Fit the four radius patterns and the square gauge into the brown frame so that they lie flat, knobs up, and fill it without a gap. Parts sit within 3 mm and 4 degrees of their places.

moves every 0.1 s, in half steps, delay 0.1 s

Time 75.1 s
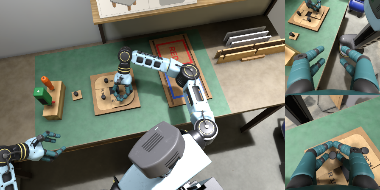C565 R473753366487576437402501520000t519495631i519508631m481517631r481483631e552725380 L413727300555576534552500414040t519528631i519472631m481472631r481528631e404718216

R502506502491500505500
R505508505487500506500
R505510507485500506500
R507510507487500506500
R506508503491500505500
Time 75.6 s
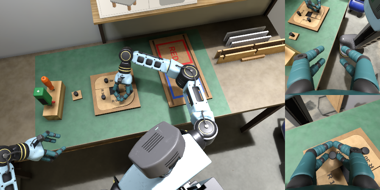C565 R473755367485571431402499520000t519495631i519508631m481517631r481483631e553728380 L413727300555576534552501414040t519528631i519472631m481472631r481528631e404718216

R506506501
R504504499
hold
hold
hold
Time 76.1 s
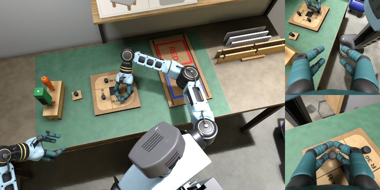C565 R473756367484568429402498520000t519495631i519508631m481517631r481483631e554729380 L413727300555576534552501414040t519528631i519472631m481472631r481528631e405718216

Rt500500499i500498499m500497499r500503499
Rt500492500i500506500m500500499r500500499
Rt500484501i500514501m500504500r500496500
Rt500482501i500516501m500505500r500495500
Rt500488500m500505500r500495500
Rt500495500i500506500m500503500
hold
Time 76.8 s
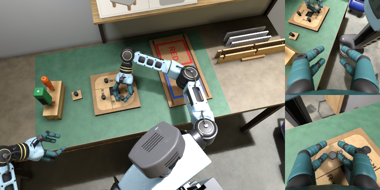C565 R473756367484568429402498520030t519477631i519523631m481522631r481478631e554729380 L413727300555576534552500414040t519528631i519472631m481472631r481528631e404718216

hold
R504490498t500495500i500505500m500505500r500495500
R502474498t500496500i500504500
R494448499500504500500
R478422501500512500500t500499500e480458501
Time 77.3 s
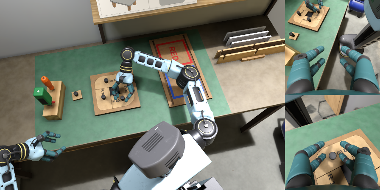C565 R473752367483568429402498521038t519473631i519527631m481527631r481473631e553728380 L413727300555576534552500414040t519528631i519472631m481472631r481528631e404718216

R456418504500522500500r500499500
R436434506498532500500m500501500
R422456506498540500500
R414474509498544500500
R412486509498546502500
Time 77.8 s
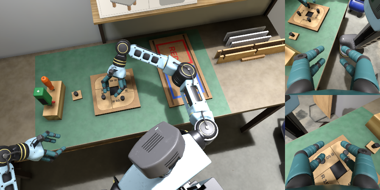C565 R459739369468568434410499543039t519472631i519528631m481528631r481472631e546721379 L413727300555576534552500414040t519528631i519472631m481472631r481528631e404718216

R412492509498546502500
R414496509498546502500
R414498509500544502500
R414500509500546502500
R412502509501546504500
